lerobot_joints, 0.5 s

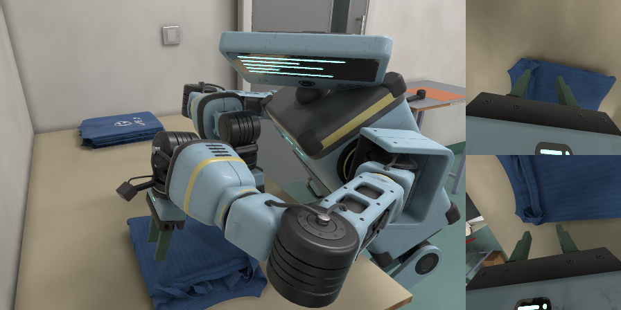R joints 134 -7 -84 98 -80 84 90, 344 151 124, -4 15 -99, 25 -96 -15, 50. L joints 132 45 -86 111 84 -92 -101, 539 207 124, 26 3 -97, 23 -97 3, 50. Torso joints 294. Base. Camera 495 783 572, -17 -90 -41, -98 19 0
{"right_j1.pos": 134.1, "right_j2.pos": -6.7, "right_j3.pos": -84.2, "right_j4.pos": 97.7, "right_j5.pos": -79.8, "right_j6.pos": 84.4, "right_j7.pos": 90.4, "right_grip.pos": 46, "left_j1.pos": 132.0, "left_j2.pos": 45.3, "left_j3.pos": -86.3, "left_j4.pos": 110.9, "left_j5.pos": 84.0, "left_j6.pos": -92.0, "left_j7.pos": -101.0, "left_grip.pos": 45, "t1.pos": 293.6, "forward.pos": 0.0, "left.pos": 0.0, "turn_left.pos": 0.0}

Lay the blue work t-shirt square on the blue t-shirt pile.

{"right_j1.pos": 134.3, "right_j2.pos": 1.4, "right_j3.pos": -81.0, "right_j4.pos": 103.9, "right_j5.pos": -77.7, "right_j6.pos": 85.2, "right_j7.pos": 89.1, "right_grip.pos": 46, "left_j1.pos": 135.3, "left_j2.pos": 32.9, "left_j3.pos": -87.1, "left_j4.pos": 101.4, "left_j5.pos": 86.8, "left_j6.pos": -100.7, "left_j7.pos": -99.9, "left_grip.pos": 45, "t1.pos": 294.0, "forward.pos": -0.1, "left.pos": 0.1, "turn_left.pos": 0.0}
